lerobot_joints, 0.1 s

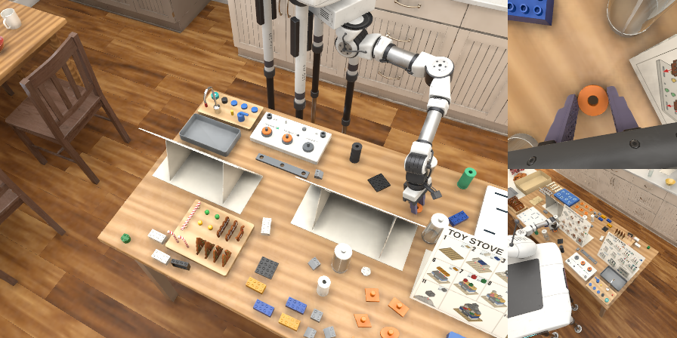R joints -23 96 106 84 99 70 -78, 855 -159 861, 28 7 -96, 24 -97 0, 39. Torso joints 661. Base. Camera 1220 -980 2249, -51 25 -82, 53 84 -8
{"j1.pos": -22.7, "j2.pos": 95.7, "j3.pos": 106.4, "j4.pos": 83.9, "j5.pos": 99.5, "j6.pos": 70.2, "j7.pos": -78.3, "grip.pos": 35, "t1.pos": 661.2, "forward.pos": 0.0, "left.pos": 0.0, "turn_left.pos": 0.0}

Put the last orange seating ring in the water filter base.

{"j1.pos": -24.3, "j2.pos": 98.8, "j3.pos": 103.6, "j4.pos": 86.6, "j5.pos": 96.8, "j6.pos": 71.8, "j7.pos": -74.3, "grip.pos": 26, "t1.pos": 661.3, "forward.pos": -0.1, "left.pos": -0.1, "turn_left.pos": 0.0}
